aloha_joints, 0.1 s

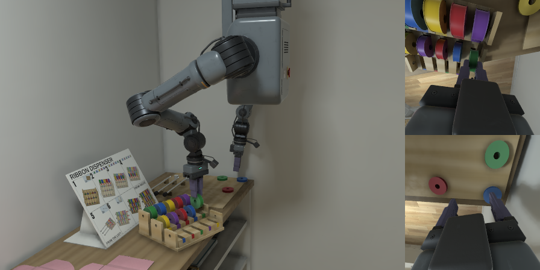R joints -19 91 -46 97 -18 -1 85, 207 -556 97, 12 9 -99, 14 -99 -7, 76. L joints 64 1 -111 98 -72 -29 159, 255 -35 135, 0 0 -100, -46 -89 0, 18. Torso joints 761. Base. Camera -230 1409 677, 29 -94 -20, -96 -29 -3
[1.113, 0.026, -1.940, 1.708, -1.257, -0.499, 2.776, 0.19, -0.340, 1.583, -0.798, 1.698, -0.313, -0.023, 1.480, 0.81, 0.761, 0.000, 0.000, 0.000]

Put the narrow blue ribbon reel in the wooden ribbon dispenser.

[1.102, 0.026, -1.947, 1.691, -1.239, -0.506, 2.755, 0.00, -0.305, 1.528, -0.768, 1.574, -0.462, -0.022, 1.508, 0.81, 0.761, 0.000, 0.000, 0.000]
